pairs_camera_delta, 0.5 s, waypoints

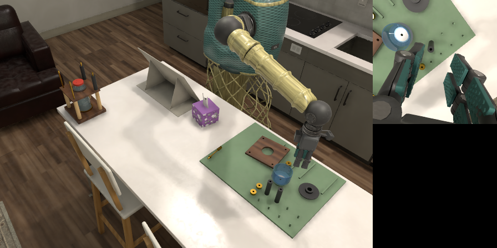R 444 136 1250, 0 75 67, -29 64 -72, 40. Base. Camera 1250, 1 -74 -67

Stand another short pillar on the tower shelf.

position x=-36 y=+128 z=+130 rotation rx=+0.7 ry=+0.6 rz=+0.7 | base forward=+0 left=+0 turn_left=+0.0
